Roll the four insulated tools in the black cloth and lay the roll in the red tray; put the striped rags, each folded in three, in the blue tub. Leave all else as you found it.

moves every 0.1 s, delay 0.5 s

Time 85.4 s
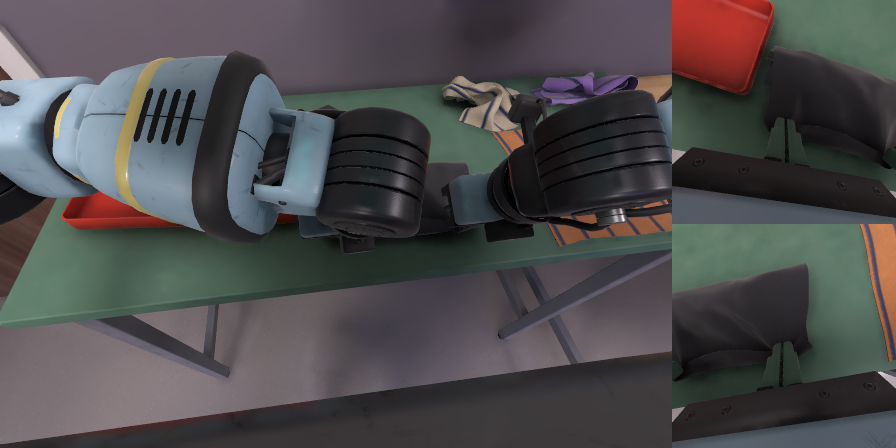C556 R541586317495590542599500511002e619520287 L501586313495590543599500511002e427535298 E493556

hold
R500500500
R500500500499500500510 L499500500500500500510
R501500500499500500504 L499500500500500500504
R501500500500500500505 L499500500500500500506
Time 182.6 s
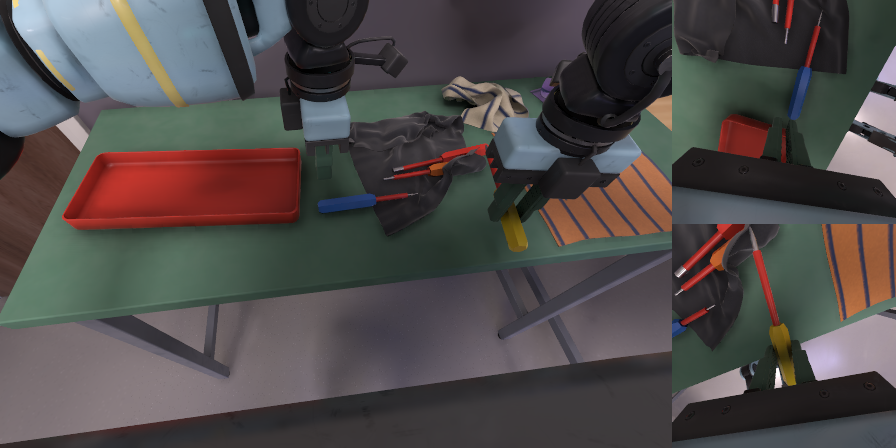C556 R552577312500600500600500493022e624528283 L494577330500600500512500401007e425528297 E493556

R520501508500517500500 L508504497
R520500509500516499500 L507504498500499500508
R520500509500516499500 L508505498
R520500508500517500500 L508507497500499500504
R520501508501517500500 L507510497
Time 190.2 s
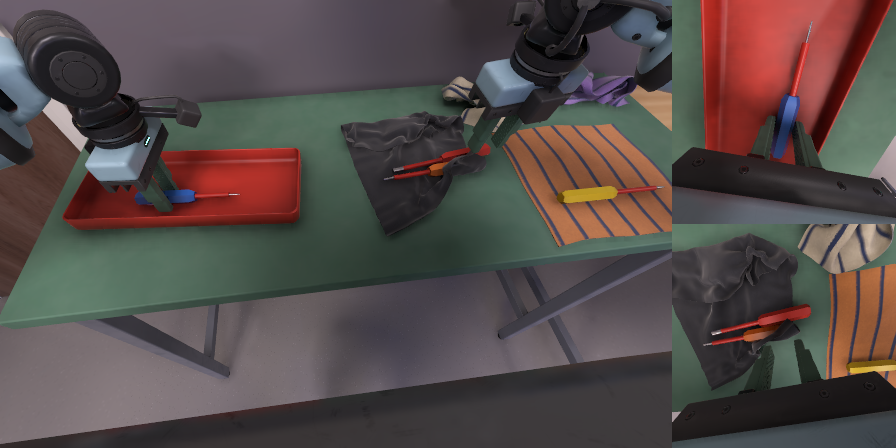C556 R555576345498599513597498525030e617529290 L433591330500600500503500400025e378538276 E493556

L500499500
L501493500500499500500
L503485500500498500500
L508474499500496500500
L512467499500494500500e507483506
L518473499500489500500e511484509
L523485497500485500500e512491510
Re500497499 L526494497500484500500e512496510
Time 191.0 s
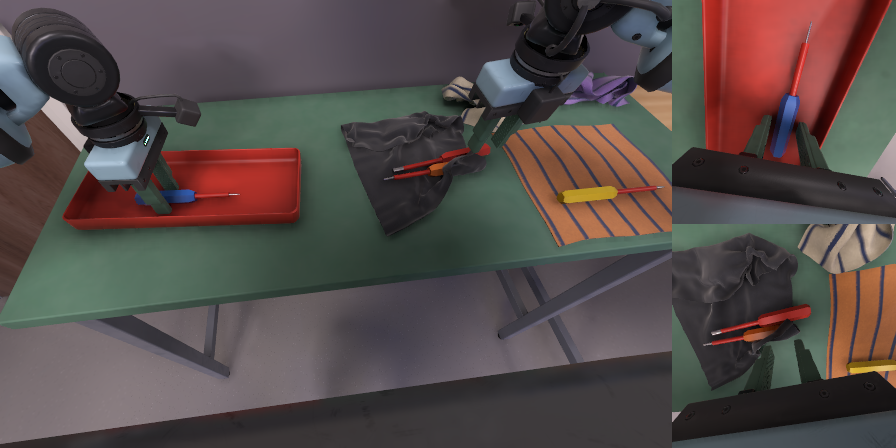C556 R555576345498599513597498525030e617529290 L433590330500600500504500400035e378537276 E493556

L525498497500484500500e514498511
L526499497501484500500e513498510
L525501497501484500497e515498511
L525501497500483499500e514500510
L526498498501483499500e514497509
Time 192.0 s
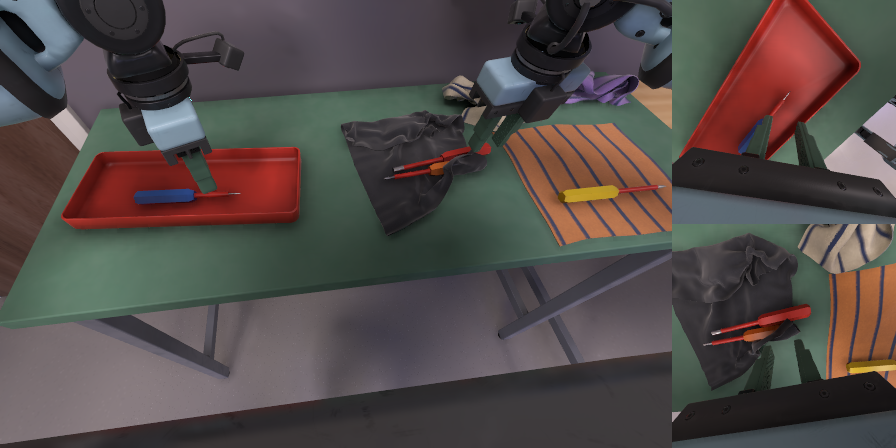C556 R555576344498599514597498525030e617527290 L454576327500600501549501413032e390529284 E493556

L525500498500483500497
L525500498501484500500e520495508
L525499497501484500500e519495507
L526499497501484499500e520497507
L526501497500484499500e519498506
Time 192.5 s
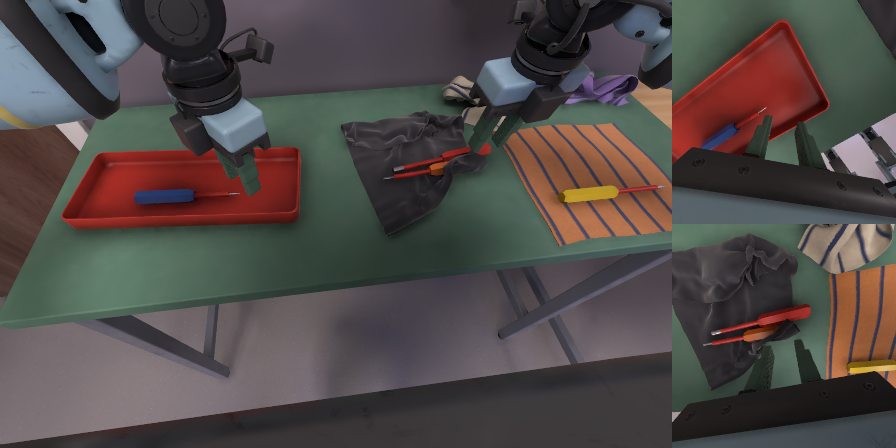C556 R555576344498599513597498525030e617527290 L468577325501600502573501432032e399529290 E493556

L525500497500484499500
L525500497501483500500
L526500497501483500500
L525500497500484500497
R500501501 L525500497500484500500
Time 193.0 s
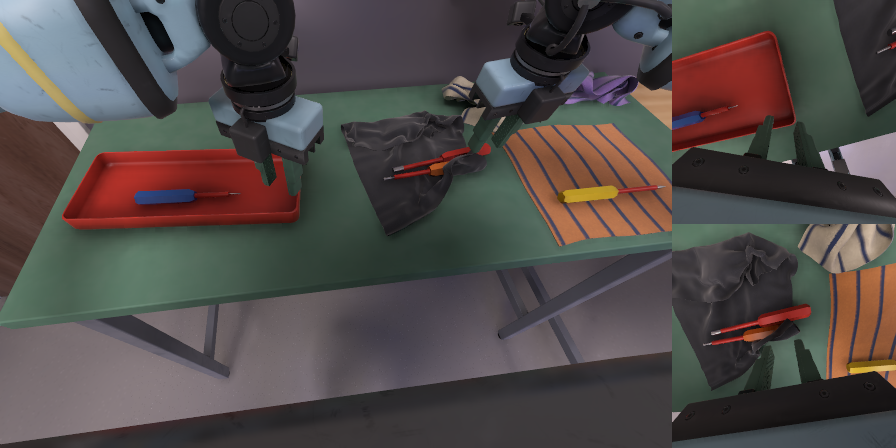C556 R555576345498599513597498525030e617527290 L481577324500600502591501457029e410527294 E493556

R500503502499500500500 L525500497501484499500
R501505503497501500500 L525500496501484499500
R502507505495501499500 L525501497500484500500
R502508506495501499500 L526505497500484500500e525498501
R501508505495501500500 L526510497500484500497e523500500
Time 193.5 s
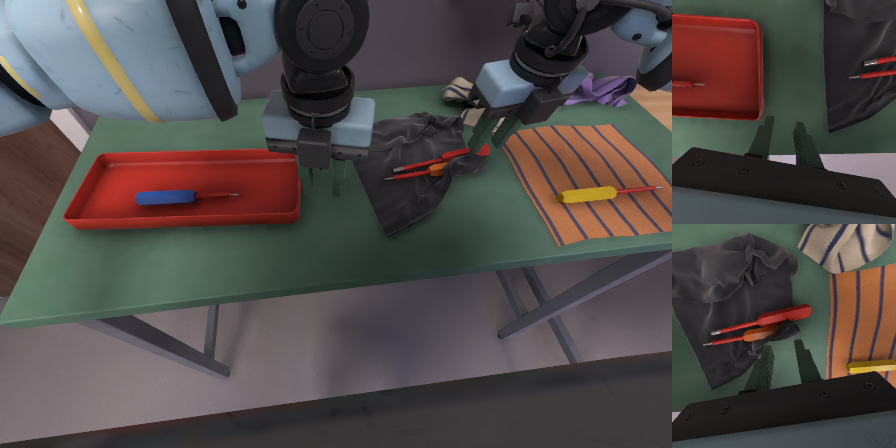C556 R555577345498599513597498525030e617528290 L495577322500600503599500487026e422527297 E493556

R501508505495501500500 L525517496499484499497
R501507505496501499500 L524523496498485499500
R501505504497501499500 L519521498499489499500
R501504503498501500500 L513515499499493500500
L506508499
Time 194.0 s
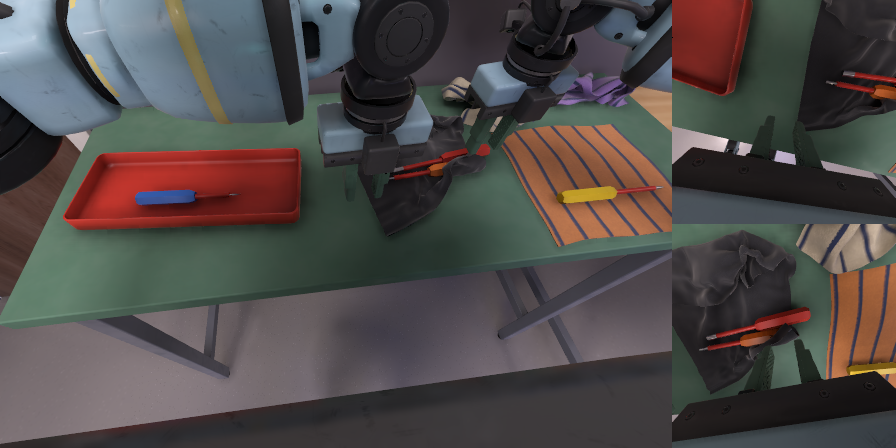C556 R555579347499600507597499524030e614529293 L509578320499600503598500518026e435526298 E493556

L501503499500499500500
hold
hold
R500502500 L500501500
R501503500 L500503500
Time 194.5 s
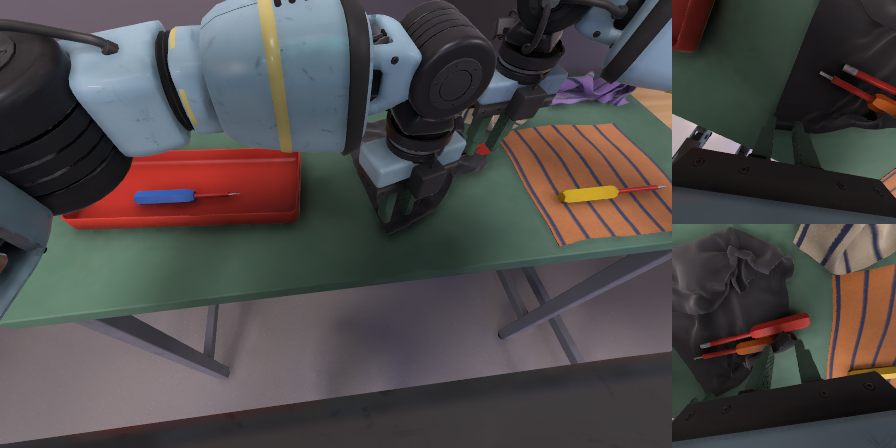C556 R556582349500600500598500522030e612530295 L520587319500600500591500541023e446531298 E493556

R501505500 L500505500
R501507501 L500507500
R501508501 L500508500
R501507501 L500508499
R501505500 L500506499
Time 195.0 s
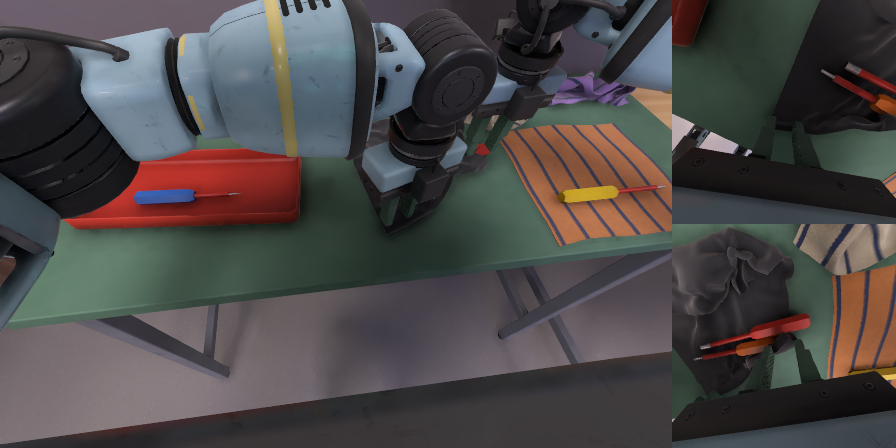C556 R556583349500600500598500522030e612530295 L520588318500600500591500542023e446531298 E493556

R501504500 L500504500
hold
hold
R500501500499500500494 L500502500500500500497
hold
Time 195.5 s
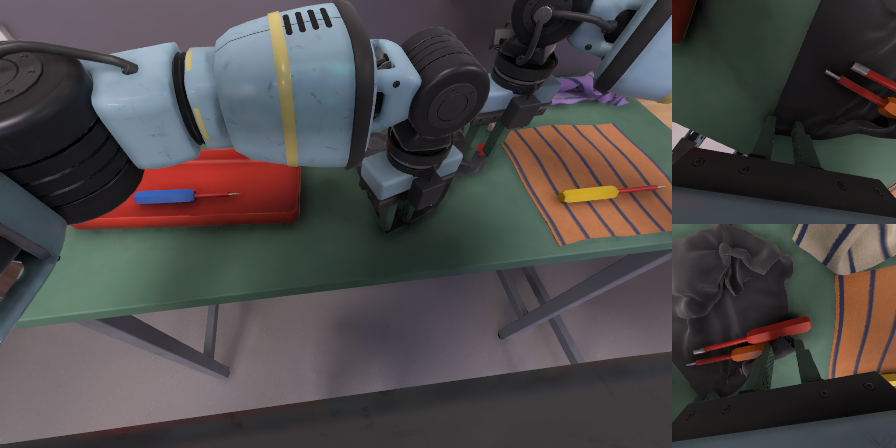C556 R557586349500600500598500522030e612531295 L520592318500600500591500541023e446533298 E493556

hold
L500502500500500500497
hold
hold
R500501500500500499495 L500502500500500501497
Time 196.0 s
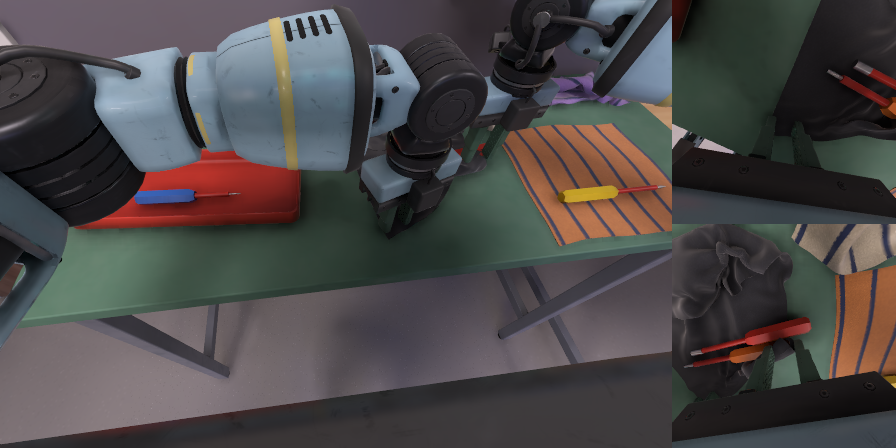C556 R557587349499600500598501522024e612532295 L520592318500600500591500541023e446534298 E493556

hold
hold
R501501501500500500497
hold
R500501500
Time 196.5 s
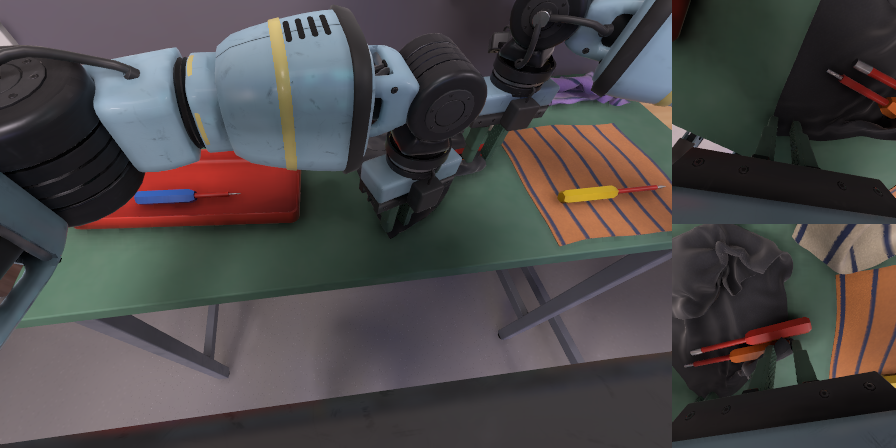C556 R557587349499600500598501522024e612532295 L520592318501600500591499542018e446534298 E493556

R500501500500500500496 L499502500500500500496
hold
hold
hold
R500501500500500500494 L500502500500500500494
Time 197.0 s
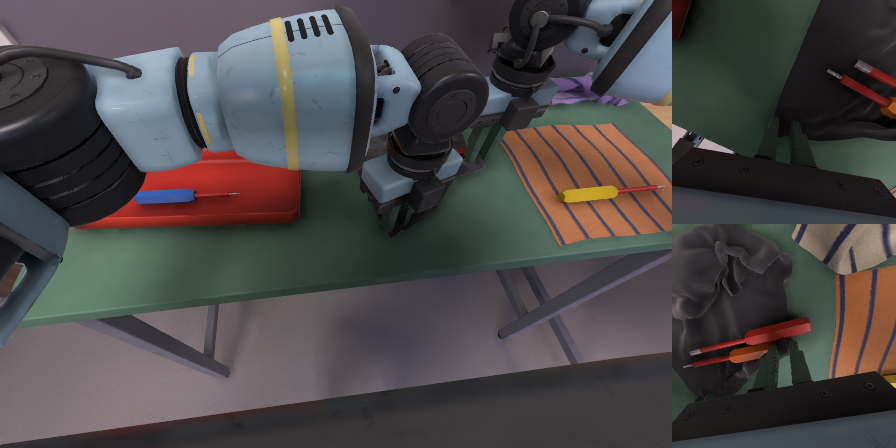C556 R557587349500600500598500522016e612532295 L521592318500600500591500542016e446534298 E493556

R500501500500500500494 L500502500500500500494
R500501500500500500495 L500502501500500500495
hold
hold
hold
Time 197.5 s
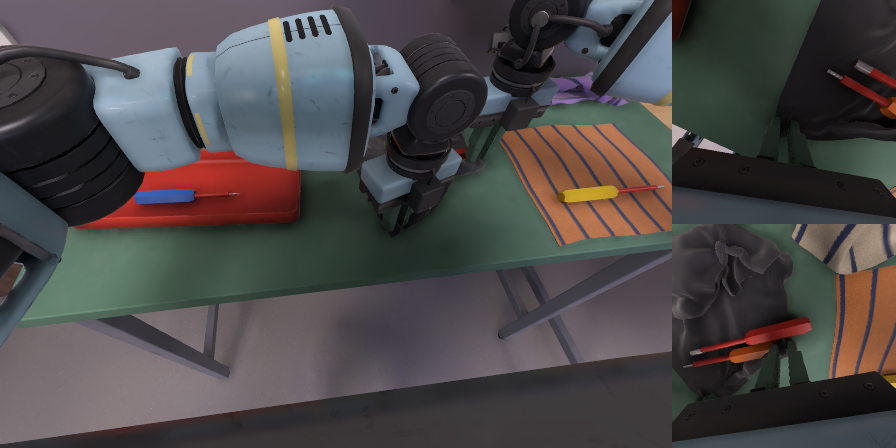C556 R557587349500600500598500522006e612532295 L520592318500600500591500542006e446534298 E493556

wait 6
R500499499501500500500 L500501500500501500500
R501497497
R502494494502500500500 L499499500500501500500
R502492492503500501500 L498498500500502500500
R501492490504500501500 L498497500500503500500
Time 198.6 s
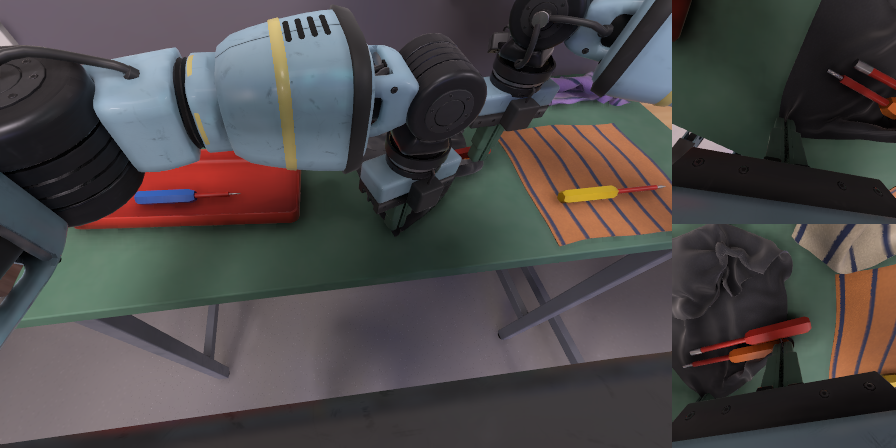C556 R557587349500600500598500522002e612532295 L520592318500600500591500542002e446534298 E493556

R502494488504501500500 L498497500500503500500
R502498487504501500500 L497497499500503500500
R502502487503500501500 L496498498500503500500
R501506487502500501500 L496499498500504501500
R501508487502501500500 L497500498
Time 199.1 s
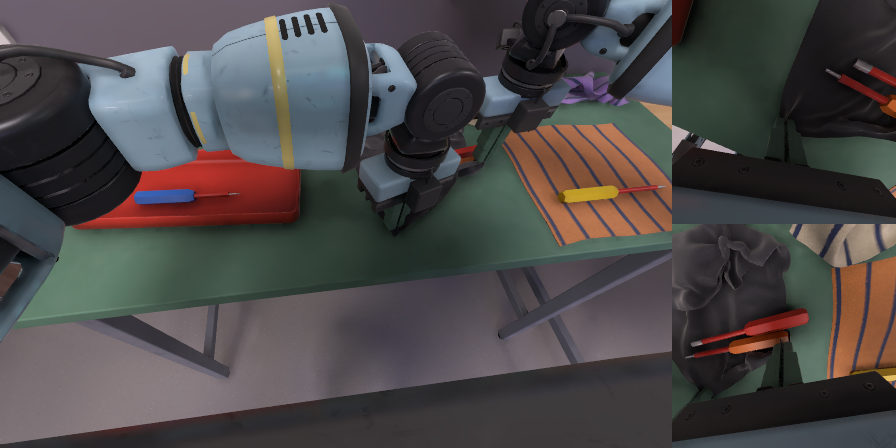C556 R557584346499600504598500522002e614531293 L520592318501600500592500539002e445534298 E493556

R501508488502501500500 L496500498500503500500
R501507488 L494500497500504500500e493496500
R500506486501501501500 L493500495500505500500
R500506486 L493500493500505500500
R500505486500501500500 L492501491499505500500
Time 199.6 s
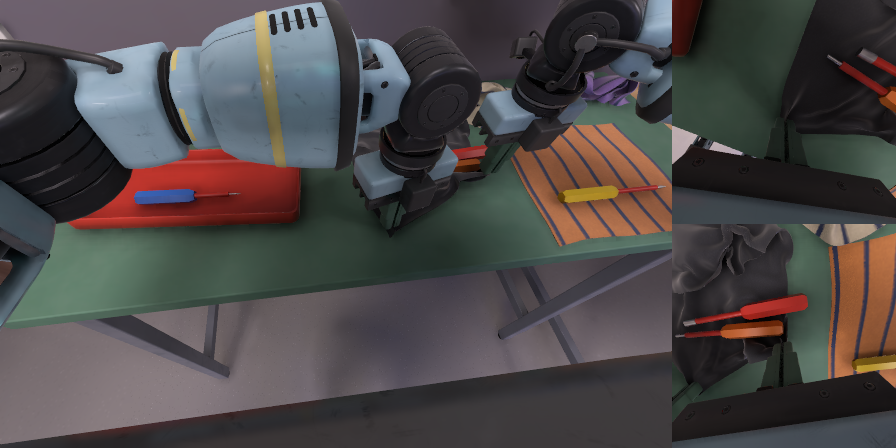C556 R558585339499599510598499521002e620531288 L518591317500600500594500533002e444533298 E493556

R499503485 L491500491499505500500
R498502484499502500500 L492500492500504500500
R497502485 L494500493500503500500
R497502485499502500500 L494500493500503500500
R498501485499502500500 L494500494500503500500
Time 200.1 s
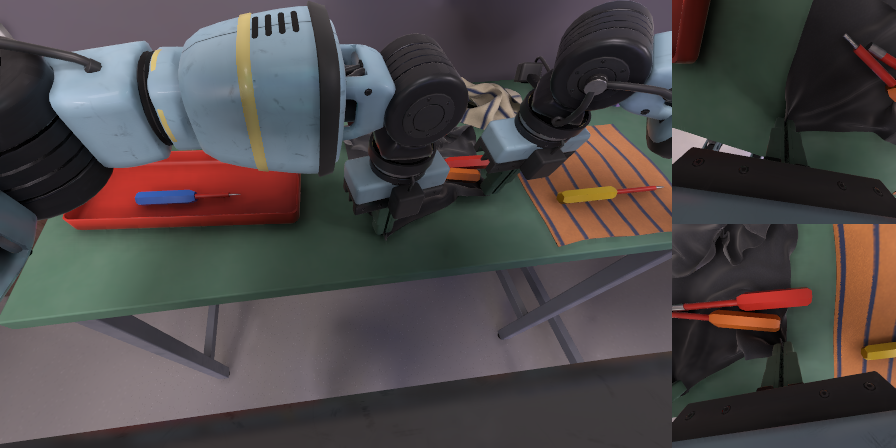C556 R558589332498599513598499519002e624533284 L515591315500600501597500526002e440532298 E493556

R498501485498502500500e503498497 L494500494500503500500
R498501485e501496498 L495500494500503500500
R497501485499502500500 L495500494500503500500
R497502485499502500500 L494500494499503501500
R498502485 L494501494499503501500
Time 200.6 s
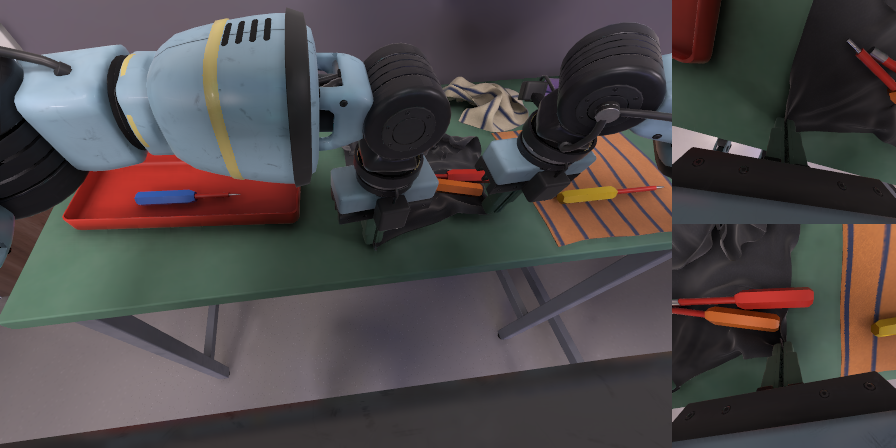C556 R557590324499599512599500516002e626534282 L511591311500600500598500519002e435533298 E493556

R498501486498501500500 L495501494500503500500
R498501489 L496500495
R499501493499501500500 L497500497500501500500
R500501496
hold
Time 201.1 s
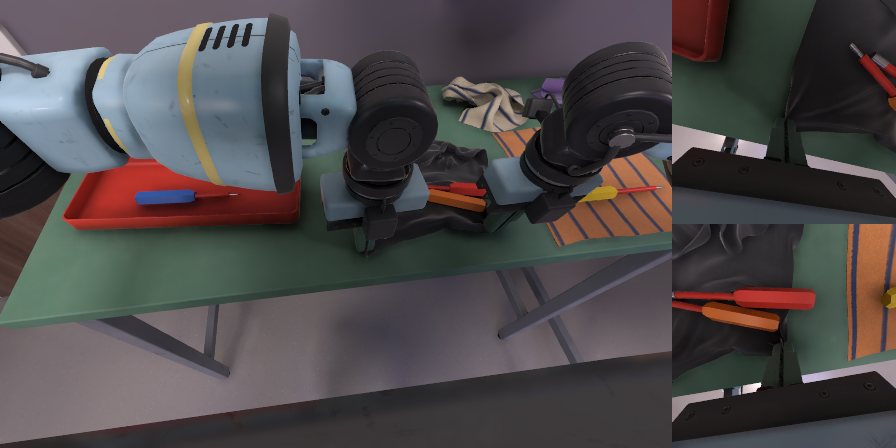C556 R555591316499600510599500513002e627533280 L508591308500600500599500514002e432532298 E493556

hold
hold
R498501499 L498500499
R496501499 L495501498
R494501498 L491501498
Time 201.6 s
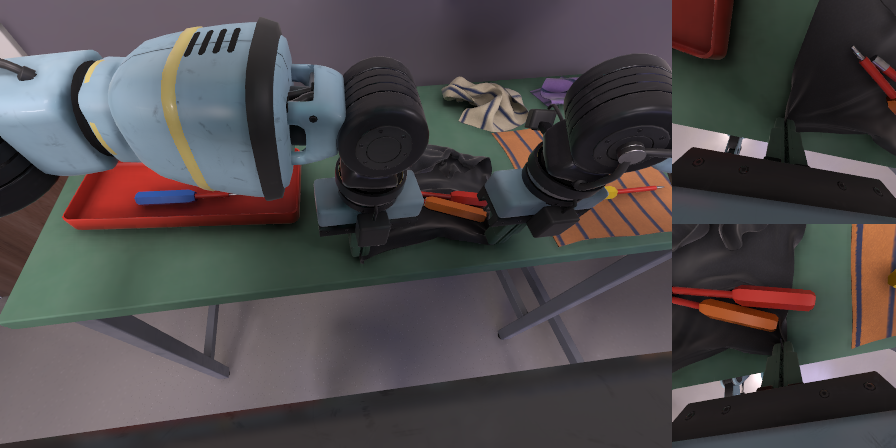C556 R555591312499600509599500512002e627534280 L506591306500600500599500512002e429533298 E493556

R492501497 L489501498
R491502497 L487501498
R492502497 L487502497
R493501498 L490502498
R495501499500500500526 L493501499500500501526e495496499
hold
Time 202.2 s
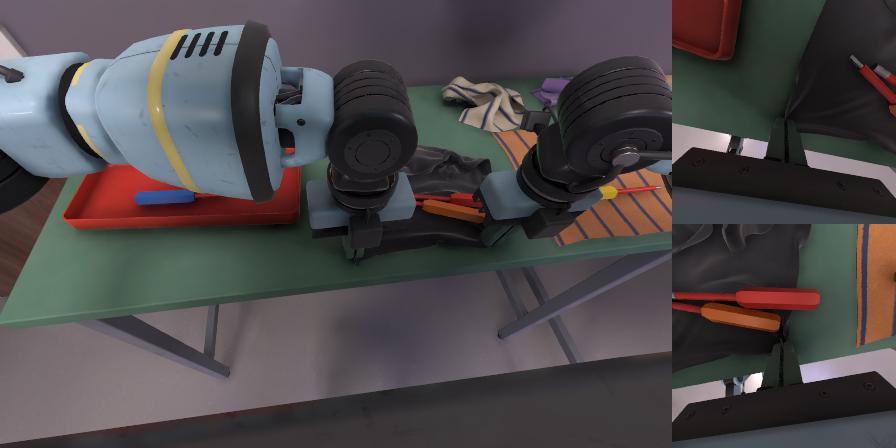C556 R553591312499600508599500511002e626534281 L504592305500600500599500511002e427533298 E493556

hold
R500500500
hold
hold
hold
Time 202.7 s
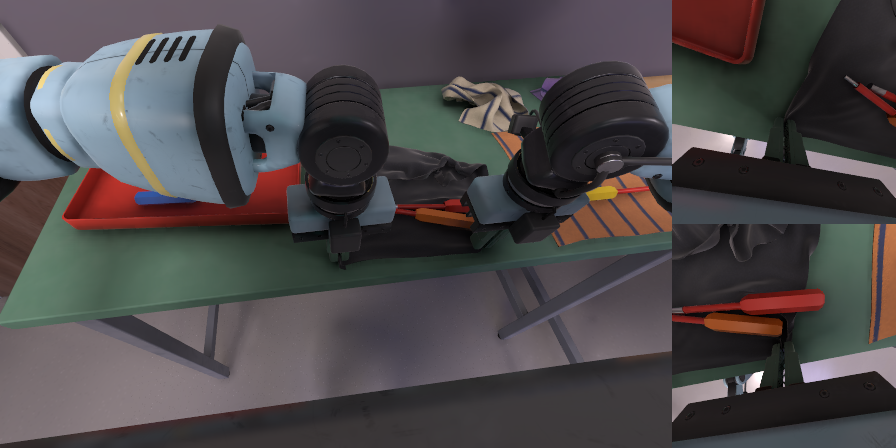C556 R549592311499600508599500512011e624534284 L499592305500600500599500511011e422533297 E493556

hold
R500499500 L500499500
R500494501 L500494500
R500487502501500500500 L500487502501500500500
R499478504 L500477505502500500500
R498472508502500500500 L499471509503500500500
R497474518503500500500e495487505 L499475518504500500500
R496481525502500500500e491489507 L500483529505500501500
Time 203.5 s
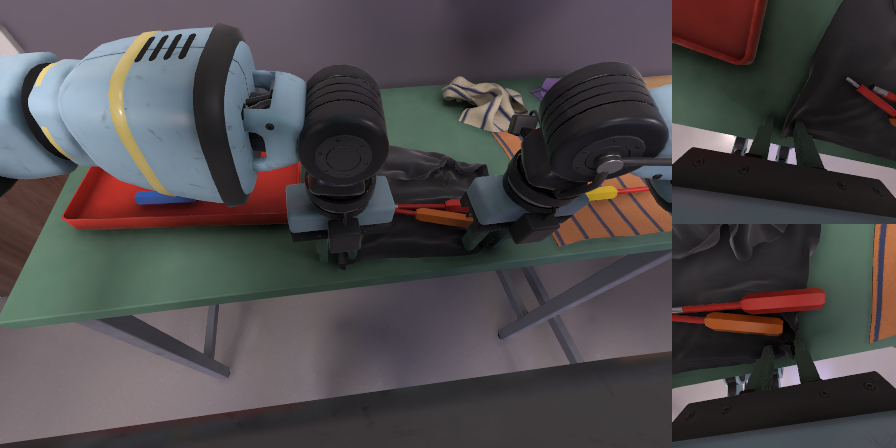C556 R549591311499600508599500511028e624534284 L499592304500600500599500511028e422532297 E493556

R495489524502500500500e492494508 L501490536505500501500
R496495519e495498506 L500494538506500501500
R497496516502500501500e494498505 L500496537506500501500
R497496515 L500496537506500501500
R497497515502500500500 L501496538506500501500
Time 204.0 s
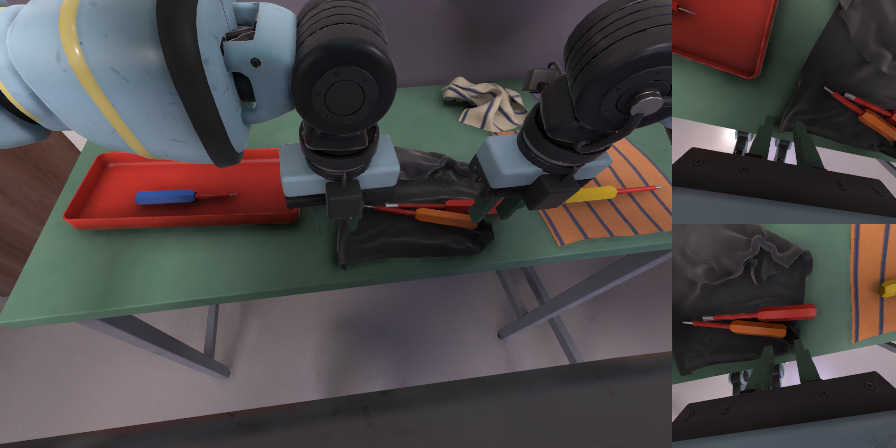C556 R549579317499599512599500511028e623529285 L498580311500600506599500512028e422526297 E493556

R498498515 L501497538506500500500
R498497515502500500500 L500496537506500500500e512498502
R497497514 L500496534505500501500e513497500
R498497510 L500496526505500501500e512498501
R499498507 L500498517e507499500
